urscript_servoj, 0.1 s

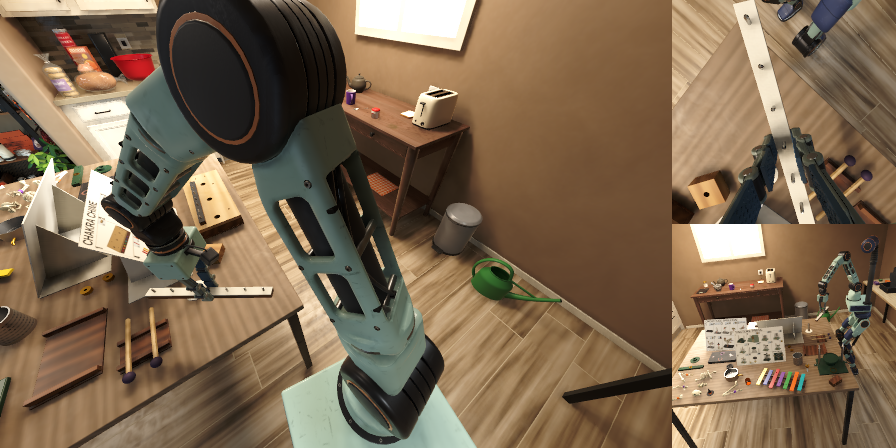R joints -22 22 19 110 -9 50 -20, 383 278 975, 0 1 -100, -92 40 0, 21. Torso joints 355. Base. Camera -6 100 1493, 64 -29 -71, -42 -91 0
servoj([-0.3823, 0.3769, 0.3396, 1.9142, -0.1549, 0.8707, -0.3573])
rq_move(216)
set_torso([0.355])
set_base([0.000, 0.000, 0.0000])

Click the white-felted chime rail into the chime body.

servoj([-0.3856, 0.3781, 0.3391, 1.9122, -0.1575, 0.8728, -0.3530])
rq_move(254)
set_base([-0.003, -0.011, -0.0102])
